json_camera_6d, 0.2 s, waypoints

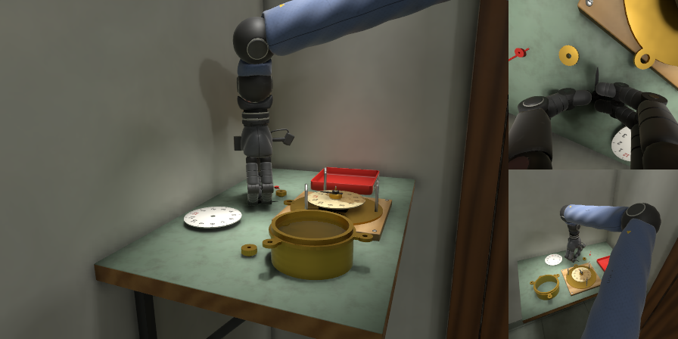R 9 73 874, 3 97 23, 9 23 -97, 4, tips 0 -14 158, 15 13 160, -15 13 161. Base. Camera 279, -3 -97 -23
{"arm": {"position": [0.009, 0.073, 0.874], "rotation": [0.995, -0.051, 0.082, 0.092, 0.228, -0.969], "gripper": 0.004, "thumb": [0.000, -0.014, 0.158], "index": [0.015, 0.013, 0.160], "middle": [-0.015, 0.013, 0.161]}, "base": [0.000, 0.000, 0.000]}

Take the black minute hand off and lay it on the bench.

{"arm": {"position": [0.009, 0.072, 0.878], "rotation": [0.995, -0.051, 0.083, 0.092, 0.228, -0.969], "gripper": 0.014, "thumb": [0.000, -0.018, 0.158], "index": [0.015, 0.018, 0.160], "middle": [-0.015, 0.018, 0.160]}, "base": [0.000, 0.000, 0.000]}
